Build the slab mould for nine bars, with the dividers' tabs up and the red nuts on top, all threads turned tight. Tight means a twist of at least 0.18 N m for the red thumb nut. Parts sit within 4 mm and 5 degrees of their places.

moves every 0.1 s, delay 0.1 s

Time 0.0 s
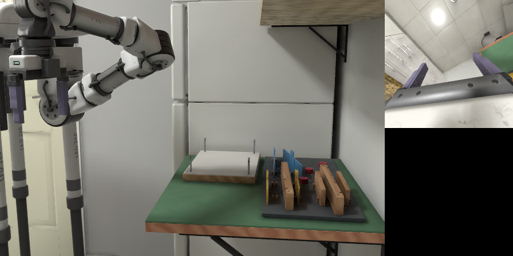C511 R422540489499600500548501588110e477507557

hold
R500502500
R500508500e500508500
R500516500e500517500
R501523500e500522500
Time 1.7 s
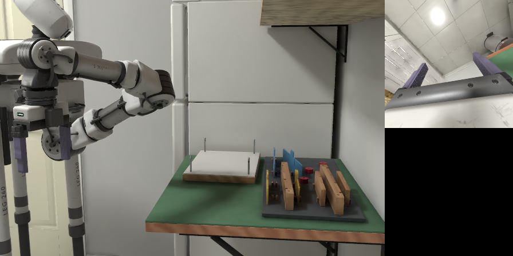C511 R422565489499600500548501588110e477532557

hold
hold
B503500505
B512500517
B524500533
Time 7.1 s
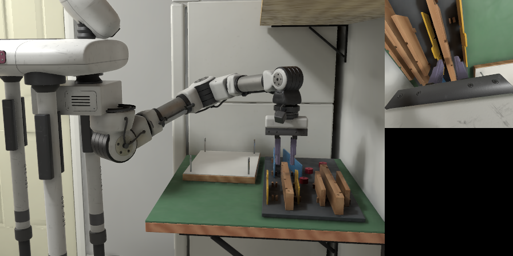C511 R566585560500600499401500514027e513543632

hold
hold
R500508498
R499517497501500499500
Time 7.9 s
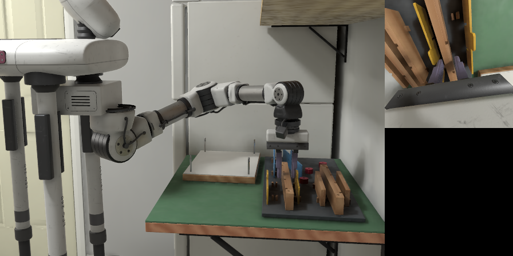C511 R566595559501600500401501514027e514547633

hold
hold
R500500500
R500500500500500500473
hold
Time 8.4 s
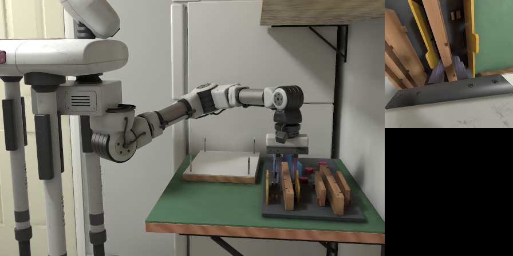C511 R566597559501600500401501514027e514548633

hold
hold
hold
hold
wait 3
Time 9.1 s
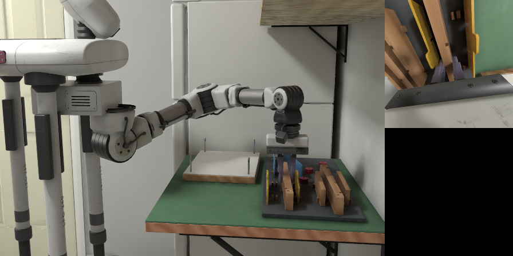C511 R566597559501600500401501514018e514548633

R500492500
R500482500
R500470502
R499463507
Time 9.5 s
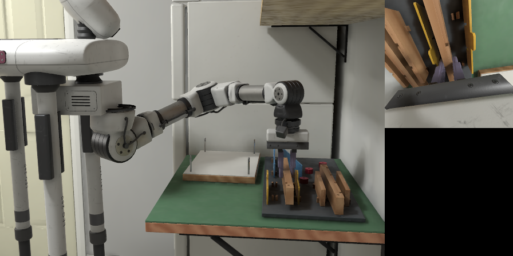C511 R566590559501600500401501515018e513544632

R495467521
R491477536500501500500
R488487549
R487492556500501500500
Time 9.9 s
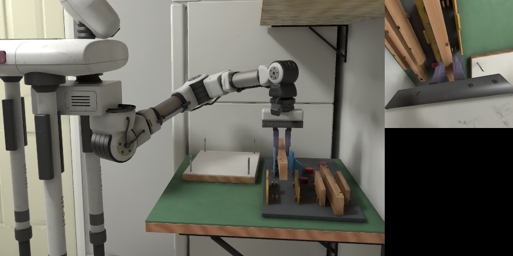C511 R563579573501600500401501516018e505541641

R486495558
R486496558500501501500
R486496558501502501500
R486496558
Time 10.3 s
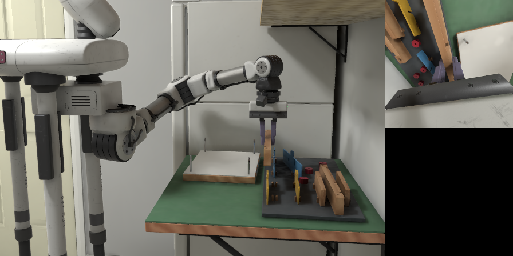C511 R557577599501600500402501518018e489544655

R486497557e463502521
R487499554500501500500e461491515
R490503542e468491510
R493507528
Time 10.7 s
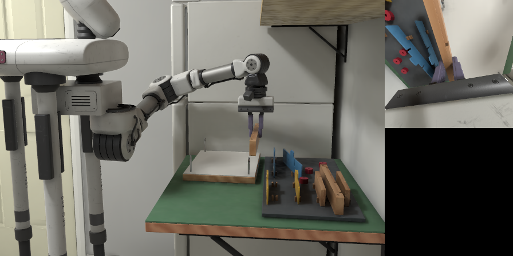C511 R552577620501600500402501519018e477543661

R497506514
hold
hold
hold
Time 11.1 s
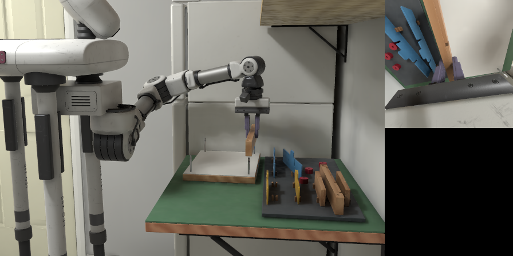C511 R551579625501600500402501519018e471544663

R500500497500500501500
R499501494
hold
R500500498499500500500
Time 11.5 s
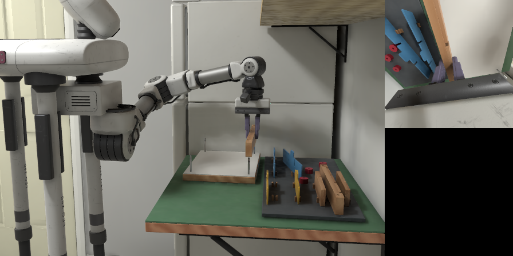C511 R551579623500600500402500519018e472543663

R500500500
hold
hold
R500500500
R500502500
